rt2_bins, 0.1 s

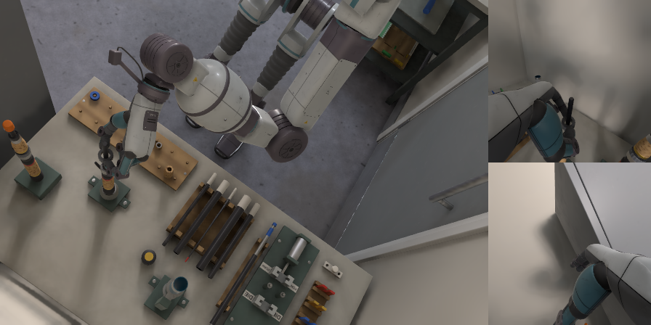R 585 -191 1483, 54 72 -43, 84 -48 25, 119, tips 21 -14 152, 30 130 154, 6 130 155. L 717 31 1021, 53 -30 -79, -52 -85 -3, 13, tips 25 -34 133, 26 -80 135, 9 -55 80. Camera 930 294 1957, -41 -4 -91, -62 74 25

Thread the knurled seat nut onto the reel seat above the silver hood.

0 128 128 128 128 128 128 0 128 128 128 128 128 128 128 128 128 128 128 121 128 128 142 255 128 128 128 128 129 128 128 128 128
